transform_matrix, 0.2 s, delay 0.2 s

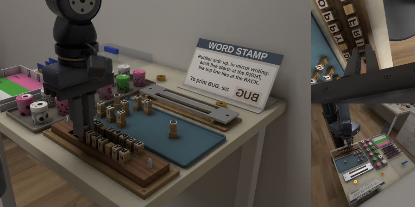R 283 -163 49, -1 1 -100, -92 38 1, 12. Base. Camera -165 -457 333, 86 30 -41, 34 -94 1
matrix: -0.384 -0.923 -0.006 0.283 -0.923 0.384 0.006 -0.163 -0.003 0.008 -1.000 0.049; gripper: 0.012
base: 0.000 0.000 0.000

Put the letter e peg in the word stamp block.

matrix: -0.384 -0.923 -0.005 0.283 -0.923 0.384 0.006 -0.163 -0.004 0.007 -1.000 0.039; gripper: 0.009
